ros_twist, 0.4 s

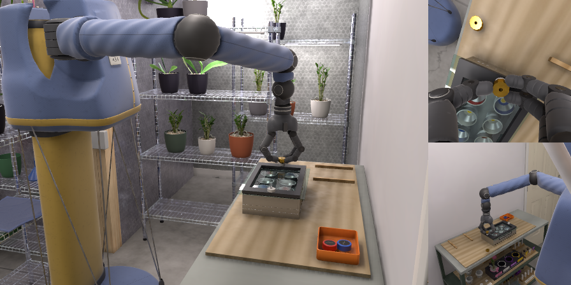R 800 -96 105, 0 0 -100, 96 29 0, 17, tips 0 -21 159, 15 18 159, -15 18 159. Base. Camera 870 -1510 551, -21 94 -26, 98 22 -1

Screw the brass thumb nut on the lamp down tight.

twist: {linear: {x: -0.001, y: 0.000, z: -0.003}, angular: {x: -0.02, y: 0.00, z: 0.08}}
gripper: {position: 0.023}
thumb: {thumb_x: 0.000, thumb_y: -0.030, thumb_z: 0.012}
index: {index_x: 0.000, index_y: 0.020, index_z: 0.005}
middle: {middle_x: 0.000, middle_y: 0.022, middle_z: 0.006}
cmd_vel: {linear: {x: 0.000, y: 0.000}, angular: {z: 0.000}}
